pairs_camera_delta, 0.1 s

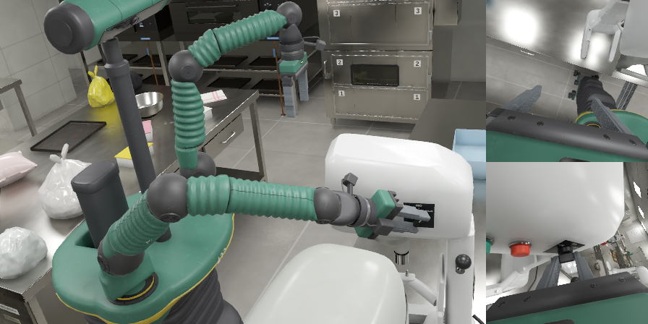R 396 135 1191, 89 17 43, 41 -70 -58, 32. L 161 -169 1542, 14 87 47, -40 49 -78, 110. Base. Camera 2117, -15 -87 -47

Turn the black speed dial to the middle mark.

R: position x=+0 y=+2 z=+0 rotation rx=-2.6 ry=+4.1 rz=-6.9 grip=-6 | L: position x=+1 y=+0 z=+0 | base forward=+0 left=+0 turn_left=+0.0
